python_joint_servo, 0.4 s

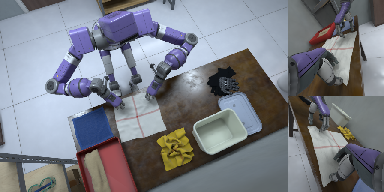R joints 84 55 -49 136 56 -76 32, 449 -106 32, 3 2 -100, 79 61 3, 47, tips 15 16 125, 24 78 126, 6 78 125, -10 40 66. L joints 93 62 -58 131 72 -63 12, 452 121 32, 2 -3 -100, -62 79 -4, 48, tips 15 -15 124, 24 -79 126, 7 -78 125, -10 -40 66. Torso joints 266. Base. Camera 867 -68 1200, -33 11 -94, 33 95 0
right.servo_j([1.475, 0.959, -0.862, 2.379, 0.982, -1.325, 0.556])
right.gripper.move(0.047)
right.move_thumb(0.015, 0.016, 0.125)
right.move_index(0.024, 0.078, 0.126)
right.move_middle(0.006, 0.078, 0.125)
right.move_ring(-0.010, 0.040, 0.066)
left.servo_j([1.618, 1.089, -1.010, 2.282, 1.252, -1.092, 0.215])
left.gripper.move(0.048)
left.move_thumb(0.015, -0.015, 0.124)
left.move_index(0.024, -0.079, 0.126)
left.move_middle(0.007, -0.078, 0.125)
left.move_ring(-0.010, -0.040, 0.066)
torso.move(0.266)
base.move(0.000, 0.000, 0.000)

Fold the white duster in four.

right.servo_j([1.474, 0.959, -0.863, 2.378, 0.981, -1.324, 0.556])
right.gripper.move(0.048)
right.move_thumb(0.015, 0.015, 0.125)
left.gripper.move(0.049)
left.move_index(0.024, -0.078, 0.125)
left.move_middle(0.007, -0.079, 0.125)
base.move(0.034, 0.000, 0.000)
